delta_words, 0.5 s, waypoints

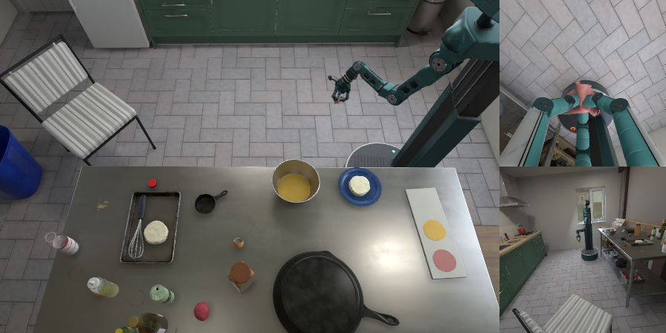R 508 1584 1322, 0 100 0, 94 0 35, 5, tips 0 -11 151, 7 4 149, -11 6 148. Base. Camera 2306, -2 88 48, 100 2 0

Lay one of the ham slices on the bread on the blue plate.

R left 45 up 79 near 165 tipnear 6 ccw 21 tipleft 1 close 4t500515492i485491491m511494494 B500500500
